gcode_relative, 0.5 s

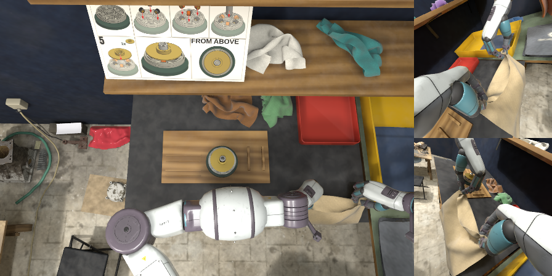R 613 -149 143, -14 -3 -99, 57 81 -10, 0, tips 22 54 150, 31 71 154, 6 68 152. L 576 63 147, -13 -3 -99, -82 56 9, 0, tips 22 -56 150, 30 -68 153, 6 -69 152. Base. Camera 458 383 1209, 25 5 -97, 19 -98 0

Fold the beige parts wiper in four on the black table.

T1 G91 G1 X59.6 Y11.8 Z-4.2 A0.6 B-2.2 C0.1 S0.0
T2 G91 G1 X58.6 Y11.8 Z-4.3 A0.5 B-2.2 C-0.4 S0.0
